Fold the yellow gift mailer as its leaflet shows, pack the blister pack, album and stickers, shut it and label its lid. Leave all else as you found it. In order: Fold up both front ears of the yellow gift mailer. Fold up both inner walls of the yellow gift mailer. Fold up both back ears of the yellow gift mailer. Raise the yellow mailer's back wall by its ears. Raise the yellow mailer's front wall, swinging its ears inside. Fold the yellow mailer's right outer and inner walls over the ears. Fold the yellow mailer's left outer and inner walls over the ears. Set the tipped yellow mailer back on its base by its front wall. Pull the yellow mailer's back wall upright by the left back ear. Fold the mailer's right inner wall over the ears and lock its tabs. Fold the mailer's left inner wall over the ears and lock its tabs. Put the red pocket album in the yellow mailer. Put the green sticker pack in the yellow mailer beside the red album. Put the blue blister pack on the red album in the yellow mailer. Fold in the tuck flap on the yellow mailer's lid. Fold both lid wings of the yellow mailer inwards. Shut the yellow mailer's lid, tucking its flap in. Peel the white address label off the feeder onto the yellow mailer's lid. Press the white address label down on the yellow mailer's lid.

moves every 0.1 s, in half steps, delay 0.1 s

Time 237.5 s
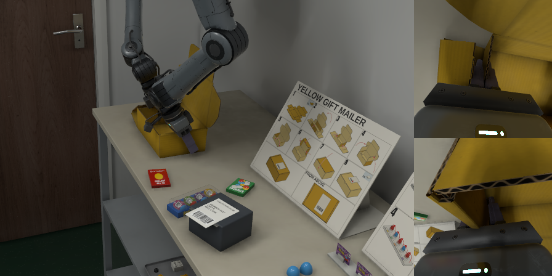C526 R498715664542590511461507592028e517609604 L476716718538591516539500408007e441604770

R499498498506498505506
R497494499508498504500
R498494501509498501500
R497498503506498500500
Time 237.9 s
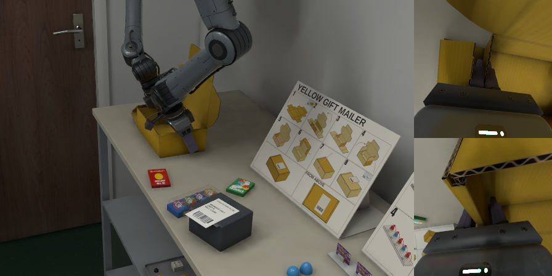C526 R497714664539591516460501592034e519607602 L476716717538591516539500408007e441604770

hold
hold
hold
R502504499503500501488
R503508501503500501466 L498504501500502500514
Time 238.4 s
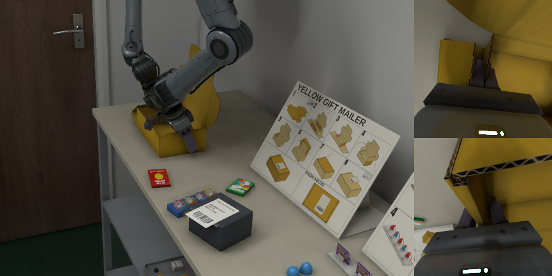C526 R497714664539591517460500592034e519607602 L476716717538591516539500408007e441604770

R503508501503500501500
hold
hold
hold
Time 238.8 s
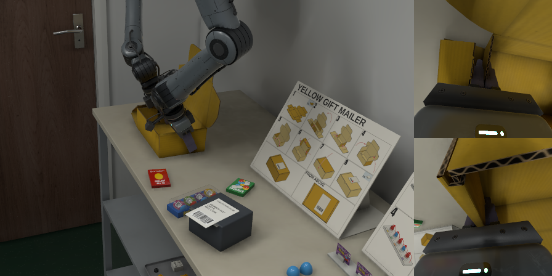C526 R497715664539591518460499592013e519607602 L476716717538591515538500408014e441604770

hold
L497498503502500499503
L484468497
L472434490498500501504
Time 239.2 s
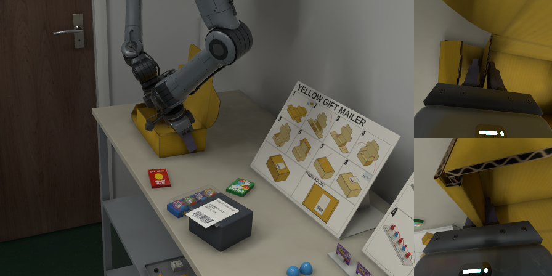C526 R497715664538591518460499592013e519607602 L476715717538591516539500408023e441603772

L470416492490500507500
L478410496481500514510
L485414505476500516500
L487426512469502514519
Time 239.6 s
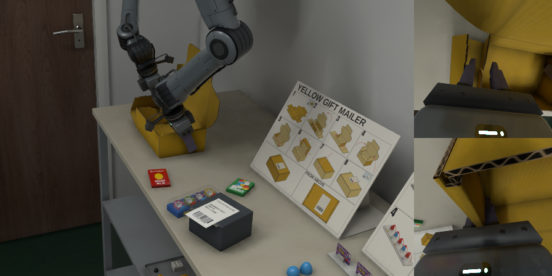C526 R497715664538591518460499592013e519607602 L470694716530595504539492408037e435592786

L486452528465504509500
L483476539463506508524
R500502500500498500500 L482486543462506506500
L482488543462506506524
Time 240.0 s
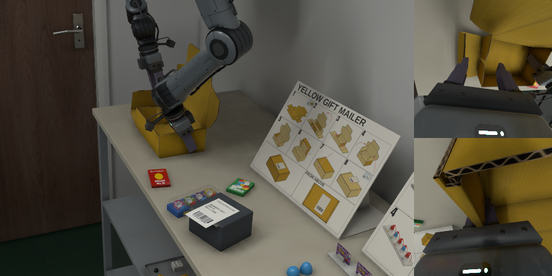C526 R497715664538591518460499592013e519607602 L467687722525595481537473411075e424576798

L482488543462506506500
L483488541463498508500
L489492526469464520500
L496498508474430537500
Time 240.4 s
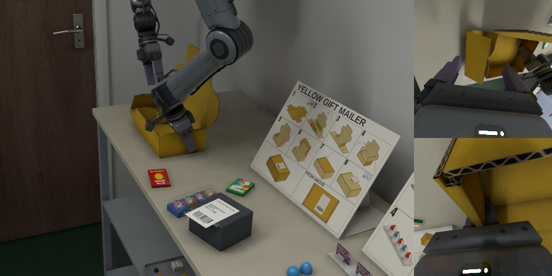C526 R497715664538591518459499591013e519607602 L463684731521588456541452423094e419566802

L499500498478414545500
L499500498479412548500e497502499
L500500500479410548500
L503500501481410546500
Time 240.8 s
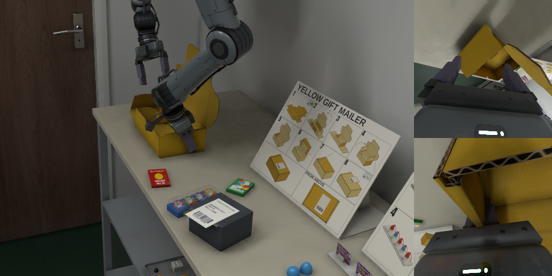C526 R498715664538591518459499591013e519607602 L463684731520587454594470484094e418566802

R498502501 L497502499481412546500
L499502498479412548500
L500500500479412548500
L500500500479412546500e496500499
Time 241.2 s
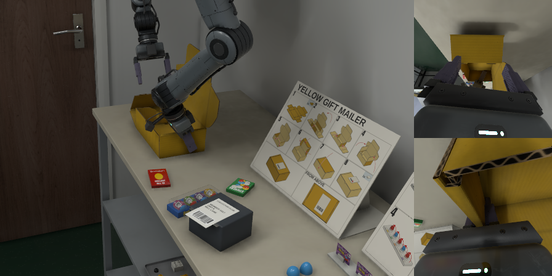C526 R497715664538591518459499591013e519607602 L463684731520587454591502542094e416567801

L498500501479410546500
L500500500479410546500
L498500501479412548500
L500500500479412548500
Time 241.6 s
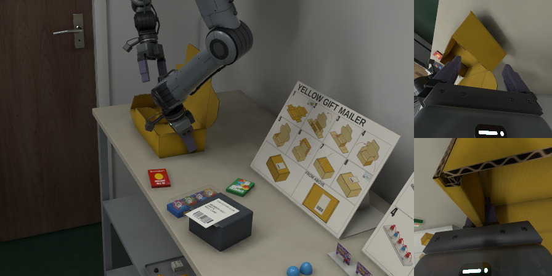C526 R497715664538591518459499591013e519607602 L463684731520587454528540587094e414568800

L500500500479412546500
L499502498478418543500e497502499
L507508496474450523500
L516512491470484499500
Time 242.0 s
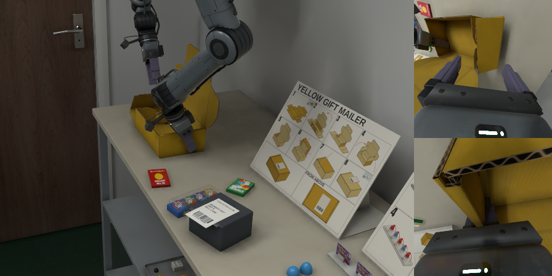C526 R497715664538591518459499591013e519607602 L464685730522584450467555577094e414569800

L517514488467498487500
L516514491469500487500
L509508495481500491500
hold
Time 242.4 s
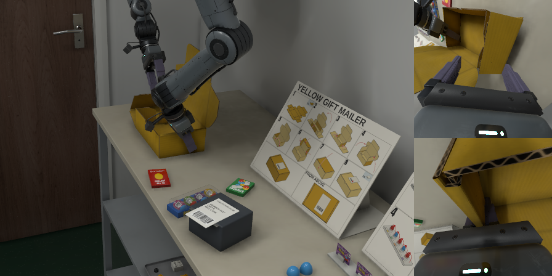C526 R497715664538591518459499591013e519607602 L467687729528570435472571564094e415573798

hold
hold
L495528510495500497500
L492556515490500495500
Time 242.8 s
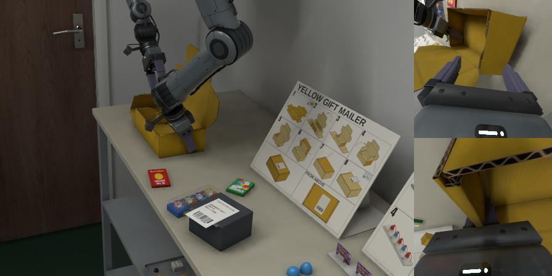C526 R497715664538591518459499591013e519607602 L467688729529569433472573563094e415575797

L495560506492500496500
L504550492495500497500
L510542478
L513530469
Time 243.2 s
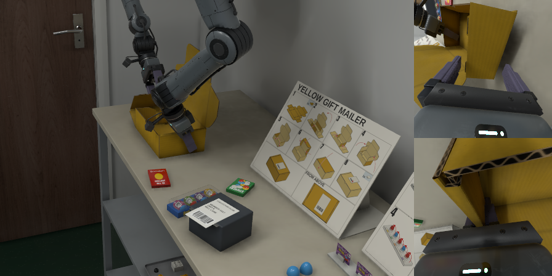C526 R497715664538591518459499591013e519607602 L467700729531564430474577559094e419585791

L513502469505500503500
L512476471513500507500
L514468471517500507500
L516470466517500507500e506486513
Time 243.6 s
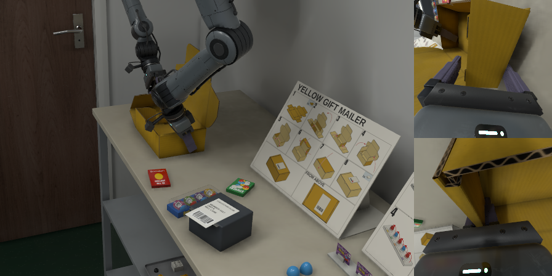C526 R497715664538591518459499591013e519607602 L470699721528570435472571564094e419584791

L517474461514500506500
L518480459512500505500
L519488454509500503500
L518496457508500504485
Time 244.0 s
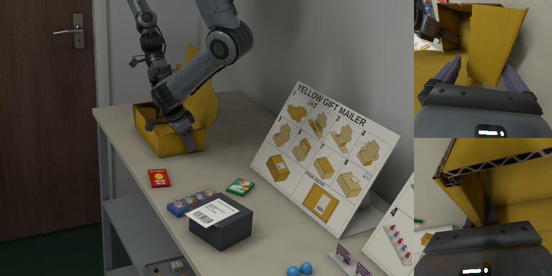C526 R497715664538591518459499591013e519607602 L473694713526577441469564570094e421585791

L509504476
L500508500500500500471
L493510513
L492512515500500500460
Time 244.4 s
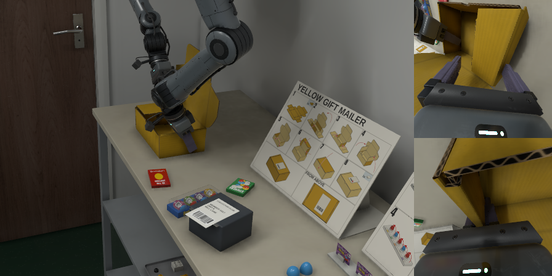C526 R497715664538591518459499591013e519607602 L475696711525579444468562572081e422587790

L493510513500500500469
L495510510502500499500
L497510505511500501500
L497508499521498502500
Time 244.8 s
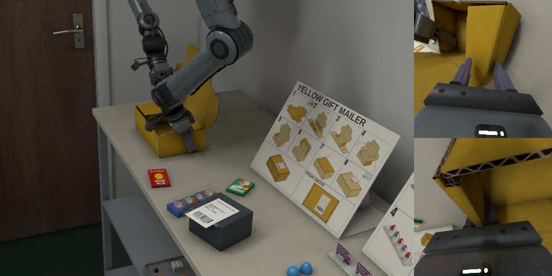C526 R497715664538591518459499591013e519607602 L474698713524581447468559574051e422587790

L499508496528496502500
L498508494528496504500
L501506496528498504500e511516488
L501506496528498502500
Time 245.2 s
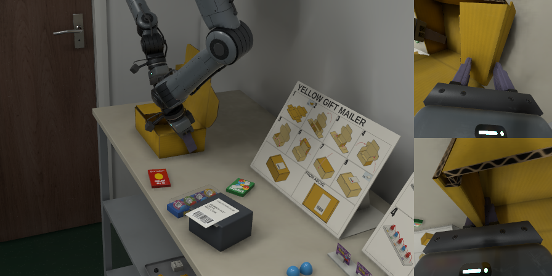C526 R497715664538591518459499591013e519607602 L473700712524591465465541584051e423590787

L501508497529496499500
L499512496530496497500
L501518497532496494500
L502524499531494492500
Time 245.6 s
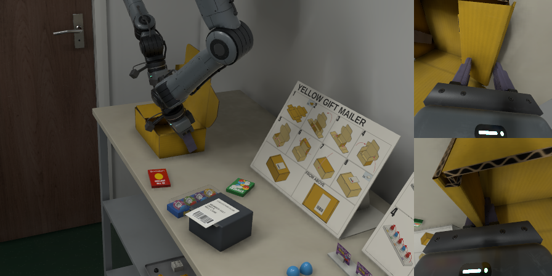C526 R497715664538591518459499591013e519607602 L474702712526595484463524590051e424595782

L502526499532494490500
L501526502532496488485e531538453
L502532508527496487500
L503536518525496486490
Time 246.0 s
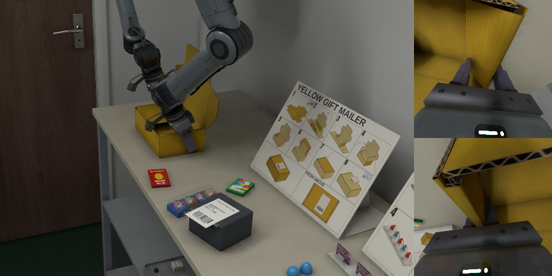C526 R497715664538591518459499591013e519607602 L474707712533594508461506592051e429603772

L498534526528496495490
L495526531528494504474
L496514522518496505500
hold
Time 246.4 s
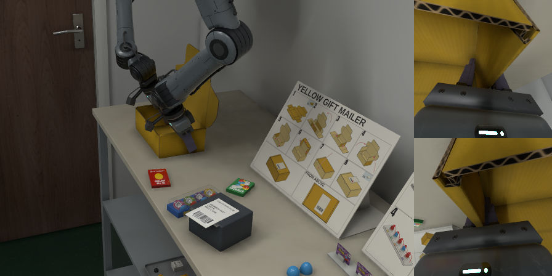C526 R497715664538591518460499591013e519607602 L474714717534590526458490590034e432608764

hold
hold
hold
hold
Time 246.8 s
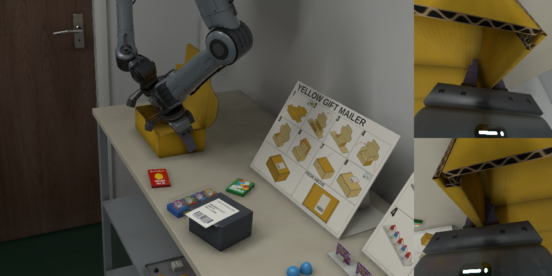C526 R497715664538591518459499591013e519607602 L474714717534590527458489590025e432608764

hold
L499500503500500500497
hold
hold
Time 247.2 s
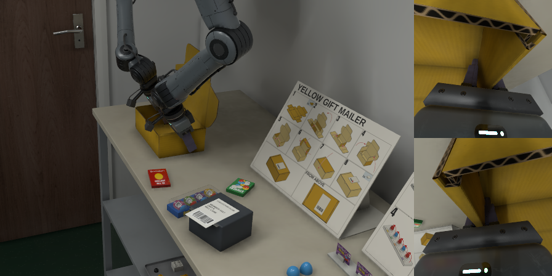C526 R497715664538591518459499591013e519607602 L474714717534590527458489590025e432608764

hold
hold
L499502503500500500497
hold
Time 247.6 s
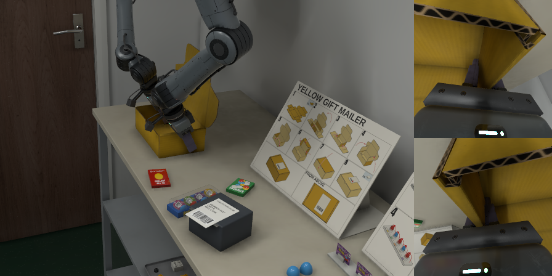C526 R497715664538591518459499591013e519607602 L474714717534590527458489590021e432608765

L499500503503498501497
hold
L501502502
L501506502502500499497
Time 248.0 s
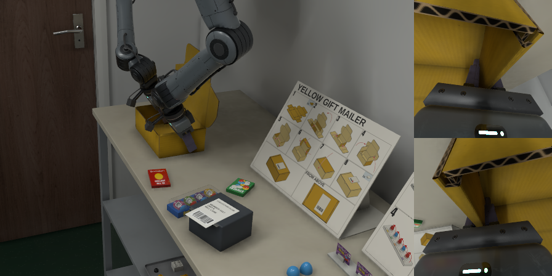C526 R497715664538591519459499591013e519607602 L474714718534590527458489590019e432608765

L503512503
L503516503
L503522503
L506528505
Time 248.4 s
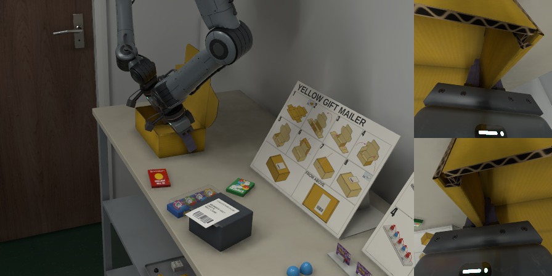C526 R497715664538591518459499591013e519607602 L474715718534590526458490590018e431608764

L508532506
L510530505505502496500
L511524507508502491500
L513522507510502486500
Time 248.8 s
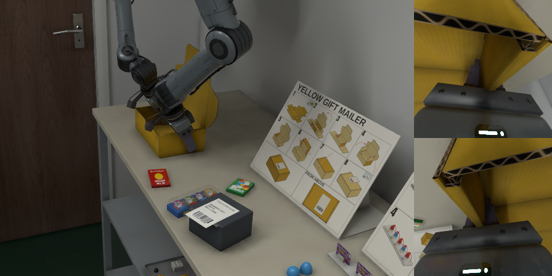C526 R497715664538591518459499591013e519607602 L473716718533591526457490590019e431608763

L513518508512502484500
L513518507512500484500
hold
Le519512473
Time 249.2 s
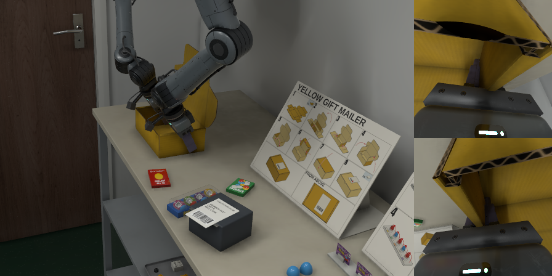C526 R497715664538591518459499591013e519607602 L474716718537589527457490590018e432608763

hold
hold
L508522506508500491512
hold
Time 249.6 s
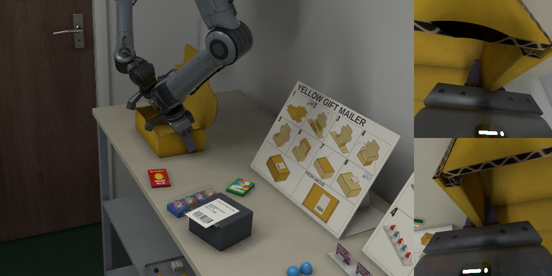C526 R497715664538591518459499591013e519607602 L474715718537589527457490590018e433608763

hold
hold
L508520504506502492500
L501504497494504495500
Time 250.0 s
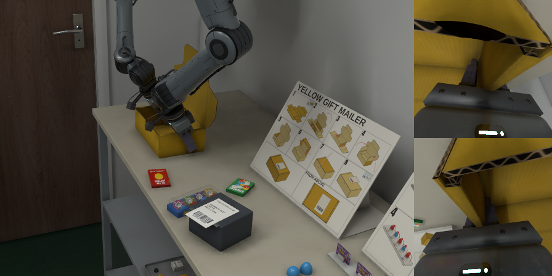C526 R497715664538591518459499591013e519607602 L474715718537589527457490590030e433608763

R502500499503500501517 L493482492484504501507
L482452489478502511500
R498496501501500502523 L479432486476502518505
R486470496496500508500 L485434492476502518500e460450559
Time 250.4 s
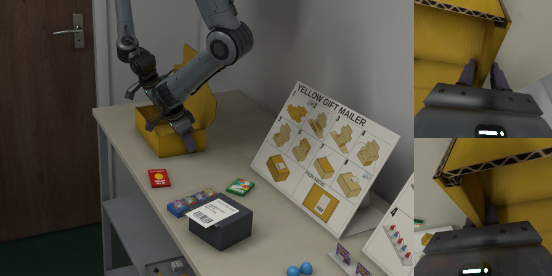C526 R497714664537591517459499591019e520607601 L470704715527596510460502592042e426601775

R476442489490500516528 L487444498474504519513e459452550
R481436487493500525500 L479448500472504519500e457454543
R486442490500498534512 L458450500472502519525e459456538
R486444481503498537500 L434454498474502519500
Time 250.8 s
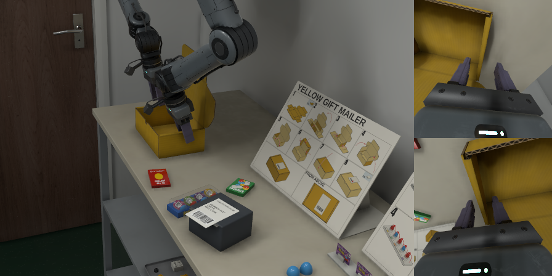C526 R493701662520597514459495591052e520603586 L465694716516599493461513591069e417591784

R476446472505498536528e473474412 L424460497476504516500
R457450455504496534500e482466422 L449474497484502509500
R445456444506496532500e489462430 L483492499
R462472458504498520500 L499502496498500501500
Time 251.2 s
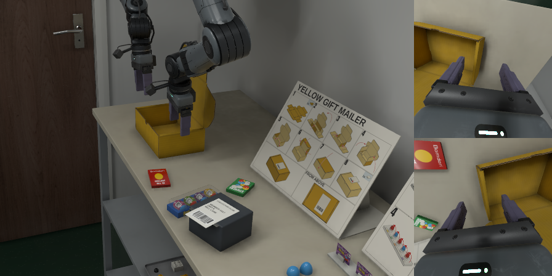C526 R484690653495598518460481590080e515595568 L455688715508598481460521590080e412584789

R485492486 L500502500
R497502503501500502500
hold
hold
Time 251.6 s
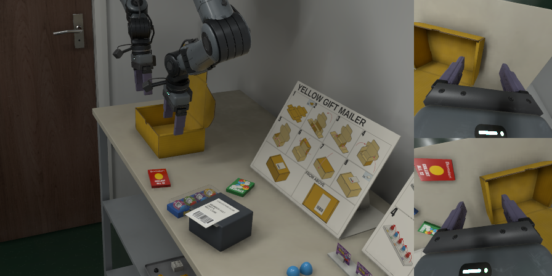C526 R483689651492598519461479590080e515594566 L455689715508598481461521589080e412584789

hold
B499501500
B491504501
B477510502
B466516502
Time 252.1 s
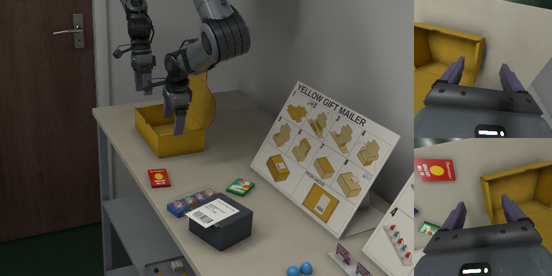C526 R481689651492598519460479589080e511594566 L453689715508598481460521589080e407584789

B464517502
B471514502
B485507501
hold
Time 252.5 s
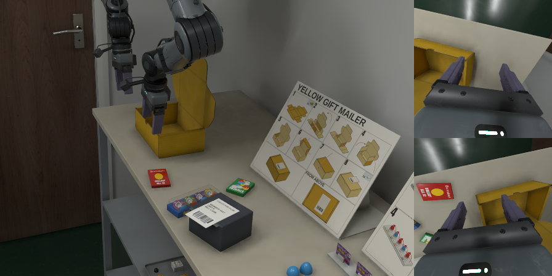C526 R464689652491598519460479589080e498594567 L435689716508598481460521589080e392584790

hold
hold
hold
hold
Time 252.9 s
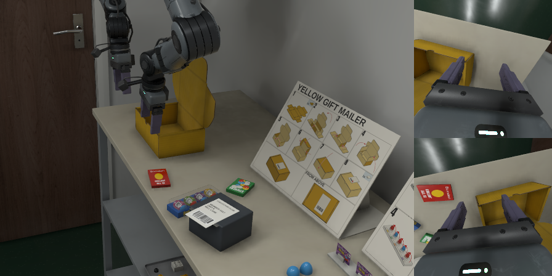C526 R465689652491598519460479589080e498594567 L436689716508598481460521589080e393584790

hold
R504506486499486498500 L506498505
R508510470499470496500 L511496509497500499500
R510512465496466495500 L514496510
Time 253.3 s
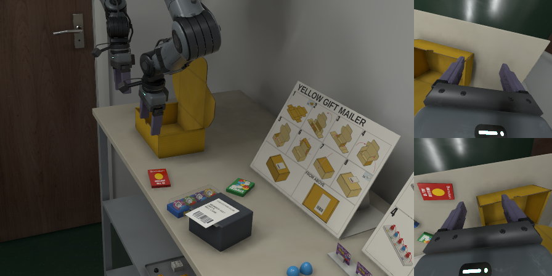C526 R466690647491598517447481583080e500593566 L438688717509598480460522589080e393584790

R508514466496466495500 L512498511497500499500
R509512468496464495500 L514496510497500499500
R510510465496464495500 L514496510497500499500
R510508465498466494500 L514496512497500499500
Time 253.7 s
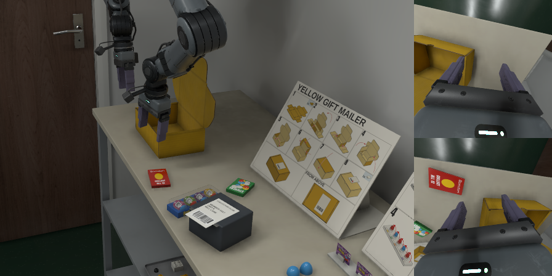C526 R468693640491599512426486566080e502590565 L440687719510597478460524589080e394582791

R510504463498466494497 L512498511496500499500
R510502463496466495500e519482494 L514498510
R510500465496466495500 L512496511497502499500
R510500465496466495500 L514496512
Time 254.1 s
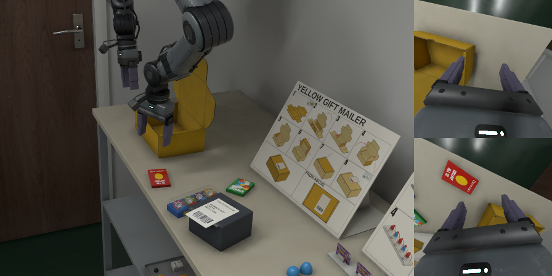C526 R470693633493599508412490547080e506586563 L443687721510597476461526588080e395581793

R508500464497466497500 L512496511497500499500
R510502465498466494500
R508504466498466494500 L503500501
R508508464496466495500
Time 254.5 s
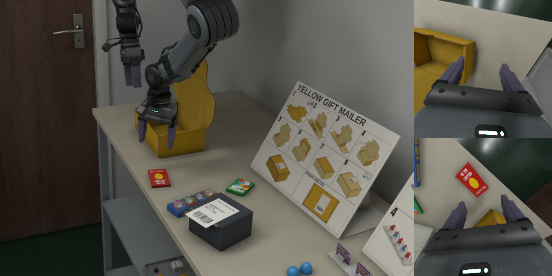C526 R472694624495600504402494520077e507582561 L445686723511596475461527588080e395580793

R511512467496466495500
R507522475496466495500
R506528479498466494500
R505532484498464494500e510508518
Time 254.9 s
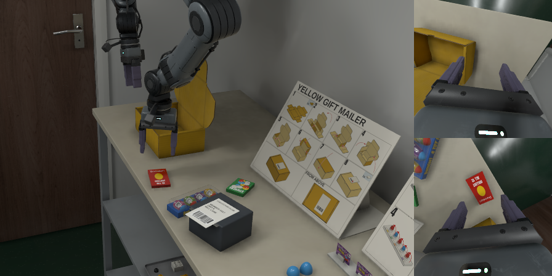C526 R474698619498600502400498497077e508582561 L445686723511596475461527588080e395580793

R503530484496468495500
R503518491497480497500
hold
R499500498500500500500
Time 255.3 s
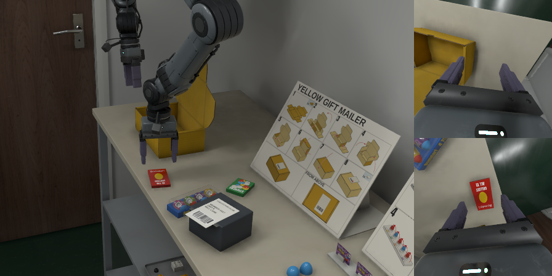C526 R474702617500600500402500480077e510583564 L445686723511596475461527588080e395580793

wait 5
R502500499
hold
hold
hold
R503536510500496500492
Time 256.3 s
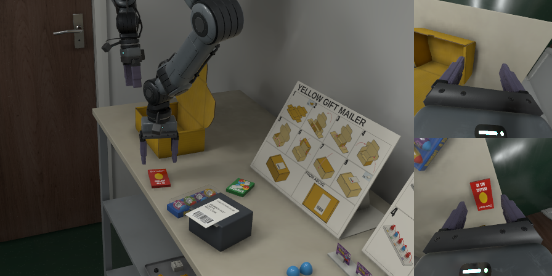C526 R474702617500600500402500481077e510583564 L445686723511596475461527588080e395580793

R506572519500492500500
R502576520 L499500503
R500558506
R499532498
